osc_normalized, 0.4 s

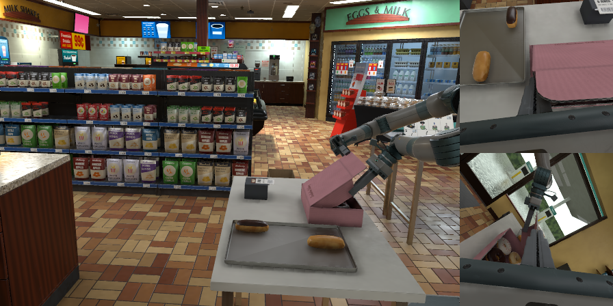R 569 -137 233, 0 100 0, 63 0 78, 2. L 605 142 145, 64 -2 -77, 5 -100 7, 2. Base. Camera 983 1612 630, 7 -97 -23, -100 -8 2

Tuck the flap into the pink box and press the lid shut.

[0.002, -0.001, -0.003, 0.000, 0.000, 0.000, 0.95, -0.008, 0.014, 0.012, 0.000, 0.000, 0.000, 0.71, 0.000, 0.000, 0.000]
